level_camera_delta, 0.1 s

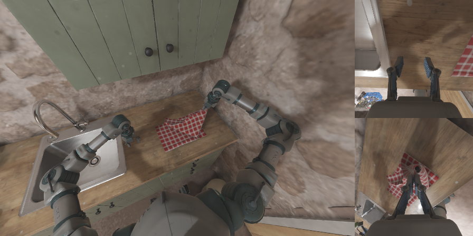R 181 569 535, -14 94 31, 82 29 -50, 2. L -281 700 348, 0 100 -1, 91 0 41, 51. Base. Head -20 52. Camera 1684, 0 79 62, 100 0 0

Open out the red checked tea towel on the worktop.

R532489505509469487498 L520507540501500501500 B500500500
